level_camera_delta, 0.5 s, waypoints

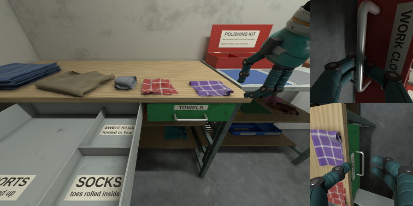R 273 135 301, -2 93 37, 5 37 -93, 40, tips 0 -29 145, 12 28 146, -12 28 147. L -318 336 -25, 0 61 79, 0 -79 61, 0, tips 0 2 143, 12 0 145, -12 -1 144. Base. Head 0 33. Camera 1055, 0 55 84, 100 0 0

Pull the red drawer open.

R500500499500500500501t500500500i500500500m500500500 L502500477498500500500t500475482i500519488m500516490 B500500500
